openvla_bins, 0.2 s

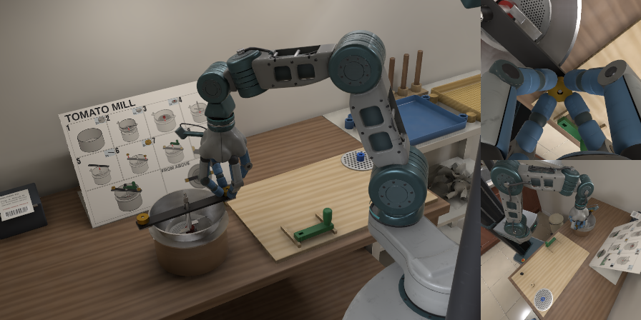R -31 63 1270, 6 85 52, 87 -30 39, 19, tips 0 -19 157, 18 0 156, 0 19 157, -20 0 157. Camera 861, -6 -85 -52

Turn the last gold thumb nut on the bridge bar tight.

128 128 128 127 122 124 6 128 128 128 128 128 128 128 127 128 128 128 128
